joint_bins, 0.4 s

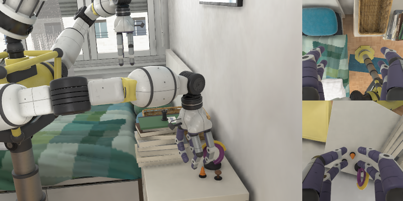R joints 101 3 -106 55 -72 81 97, 869 -2 97, 4 5 -100, -67 74 1, 38, tips 29 -32 235, 29 32 235, -29 32 235, -29 -32 235. L joints 4 120 29 119 -47 101 -31, 403 517 430, 0 0 -100, 33 -94 0, 202, tips 29 117 235, 29 -117 234, -29 -117 234, -29 117 234. Torso joints 541. Camera 1059 -1249 763, -27 91 -30, 96 27 -6

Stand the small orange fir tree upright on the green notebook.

126 128 127 128 127 127 128 48 128 128 128 128 128 128 128 128 128 128 128 128 128 128 128 128 128 128 128 255 128 128 128 128 128 128 128 128 128 128 128 128 128
